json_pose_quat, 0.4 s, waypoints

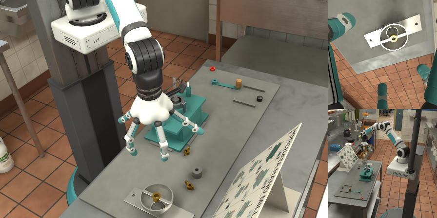R 662 -247 243, -1 1 -100, 45 -89 -1, 121, tips 0 -68 147, 112 -37 129, 40 55 147, -40 56 147, -111 -36 131. Base. Camera 1179 -685 883, -57 53 -63, 72 69 -8
{"arm": {"position": [0.662, -0.247, 0.243], "rotation": [0.005, -0.973, -0.229, 0.002], "gripper": 0.121, "thumb": [0.000, -0.068, 0.147], "index": [0.112, -0.037, 0.129], "middle": [0.040, 0.055, 0.147], "ring": [-0.040, 0.056, 0.147], "little": [-0.111, -0.036, 0.131]}, "base": [0.000, 0.000, 0.000]}

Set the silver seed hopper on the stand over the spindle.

{"arm": {"position": [0.693, -0.296, 0.109], "rotation": [0.002, -0.970, -0.242, -0.001], "index": [0.113, -0.037, 0.129], "little": [-0.113, -0.037, 0.129]}}
